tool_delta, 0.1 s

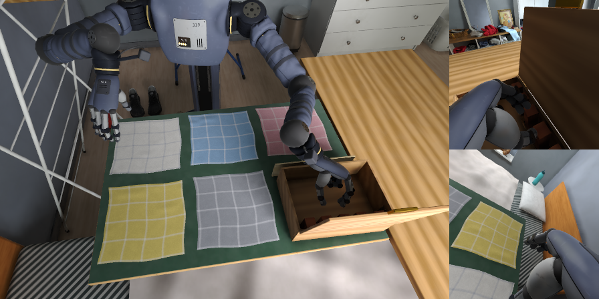R -295 559 491, 0 100 0, -10 0 -100, 96, tips 15 -12 123, 21 106 124, 4 106 125, -13 107 122, -28 104 102. L 299 653 290, 8 82 -57, -99 11 2, 32, tips 15 -23 124, 24 -70 125, 7 -70 125, -10 -40 66, -21 -39 59. Base. Camera 799, 0 82 58, 100 0 0

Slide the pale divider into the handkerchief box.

R500500500500500500500t500500500 L492497489499500514495t500496499i500503500m500503500r500500500l500499500
